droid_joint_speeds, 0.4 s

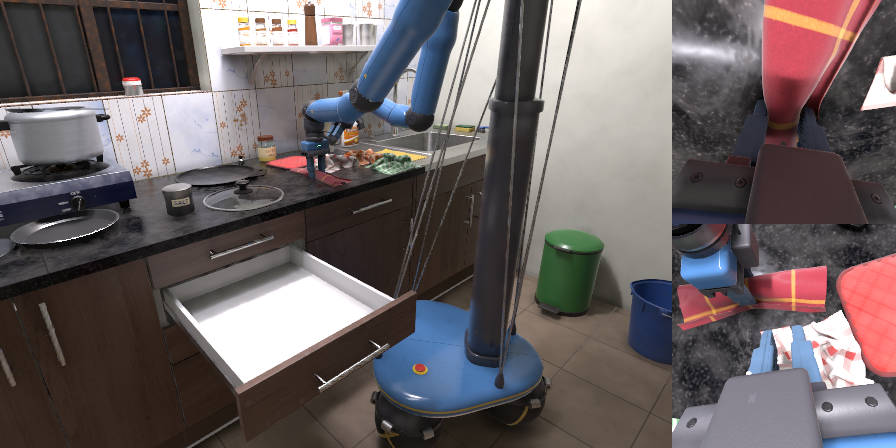R joints 35 6 104 45 -105 -77, 480 -311 912, 38 56 -73, 83 -56 0, 19. L joints -43 39 45 0 -85 4, 497 -173 815, 0 0 -100, -63 -78 0, 34. Torso joints 698. Base. Camera 61 1174 1182, 25 -90 -37, -97 -25 -4

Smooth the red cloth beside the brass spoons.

[0.00, 0.00, 0.00, 0.00, 0.00, 0.00, 0.80, 0.00, 0.00, -0.01, 0.00, 0.00, 0.00, 0.68, 0.000, 0.000, 0.000, 0.000]
